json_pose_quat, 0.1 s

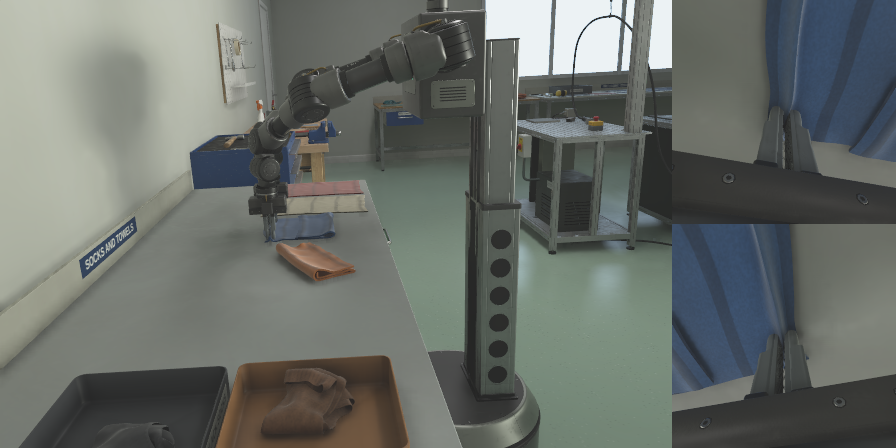R 582 -144 835, 1 0 -100, 100 1 1, 4. L 572 52 836, 0 0 -100, -100 -1 0, 5. Base. Camera 377 1689 1321, 0 -96 -27, -100 2 -5
{"right": {"position": [0.582, -0.144, 0.835], "rotation": [0.003, 0.704, 0.710, 0.003], "gripper": 0.004}, "left": {"position": [0.572, 0.052, 0.836], "rotation": [0.000, -0.712, 0.703, -0.001], "gripper": 0.005}, "base": [0.000, 0.000, 0.000]}

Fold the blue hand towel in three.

{"right": {"position": [0.581, -0.145, 0.831], "rotation": [0.001, 0.704, 0.710, 0.000], "gripper": 0.000}, "left": {"position": [0.572, 0.053, 0.831], "rotation": [0.000, -0.712, 0.703, 0.000], "gripper": 0.000}}
